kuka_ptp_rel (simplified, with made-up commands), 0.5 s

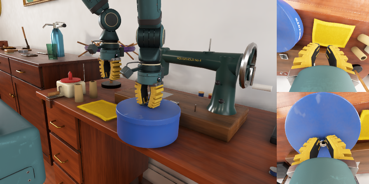R joints -15 46 -11 109 -24 30 29, 523 -112 102, 0 0 -100, 0 100 0, 15. L joints -17 44 -8 104 -23 39 29, 539 85 151, 0 0 -100, 2 100 0, 20. Torso joints 102. Camera 90 -449 299, 72 63 -29, 66 -75 2

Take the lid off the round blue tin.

R: PTP_REL {A1 -0.17, A2 -1.14, A3 0.22, A4 0.05, A5 0.24, A6 1.15, A7 -0.26}
R: GRIP(3.3)
L: GRIP(17.9)
